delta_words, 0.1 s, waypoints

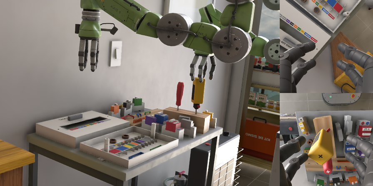R 277 239 1538, 0 100 0, -59 0 -81, 73, tips 18 -44 147, 18 44 147, -18 44 147, -18 -44 146. L -157 186 1249, 0 100 0, 1 0 -100, 39, tips 18 27 146, 18 -28 147, -18 -28 147, -18 28 147. Base. Camera 1313, 2 21 98, 100 -8 0

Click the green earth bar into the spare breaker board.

R left 1 down 1 away 1 tipaway 0 close 1t500500500i500500500m500500500r500500501 L right 0 close 1t500499499i500500499m500500499r500500499 B506497499
